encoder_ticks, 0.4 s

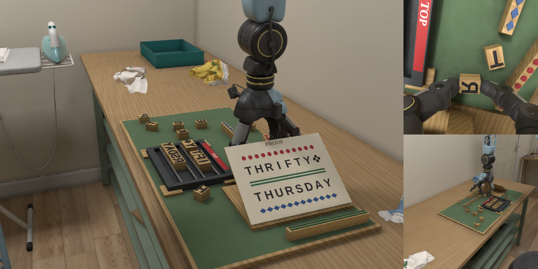R joints -20 73 0 104 4 0 -17, 587 199 49, 3 2 -100, 84 54 4, 26, tips 0 -27 176, 30 119 162, 0 22 178, -30 118 163. Torso joints 844. Camera 452 -630 484, 0 91 -41, 100 0 1
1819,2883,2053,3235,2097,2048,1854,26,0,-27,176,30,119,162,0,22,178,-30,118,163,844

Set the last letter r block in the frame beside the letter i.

1817,2834,2056,3333,2122,1997,1882,11,0,-23,175,30,106,171,0,16,176,-30,109,170,844
